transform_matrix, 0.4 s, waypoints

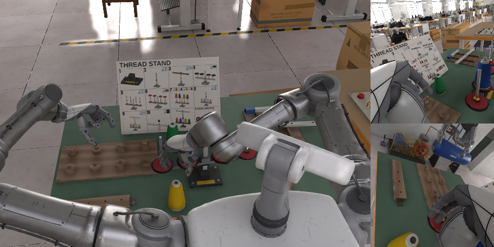R 455 146 168, 0 0 -100, 64 77 0, 59, tips 12 13 134, 25 89 136, 7 88 135, -11 43 71. L 567 367 244, -17 -45 -87, -81 57 -14, 47, tips 12 -8 134, 16 -94 136, 7 -47 80, -11 -43 72. Base. Camera -358 210 1028, 76 -9 -64, -12 -99 -1
right matrix: -0.766 0.643 -0.001 0.455 0.643 0.766 -0.002 0.146 -0.001 -0.002 -1.000 0.168; gripper: 0.059; thumb: 0.012 0.013 0.134; index: 0.025 0.089 0.136; middle: 0.007 0.088 0.135; ring: -0.011 0.043 0.071
left matrix: -0.565 -0.808 -0.171 0.567 -0.682 0.573 -0.454 0.367 0.464 -0.140 -0.875 0.244; gripper: 0.047; thumb: 0.012 -0.008 0.134; index: 0.016 -0.094 0.136; middle: 0.007 -0.047 0.080; ring: -0.011 -0.043 0.072
base: 0.000 0.000 0.000

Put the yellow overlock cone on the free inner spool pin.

right matrix: -0.760 0.650 0.001 0.446 0.650 0.760 -0.002 0.150 -0.002 0.000 -1.000 0.127; thumb: 0.013 0.012 0.134; index: 0.025 0.088 0.136
left gripper: 0.046
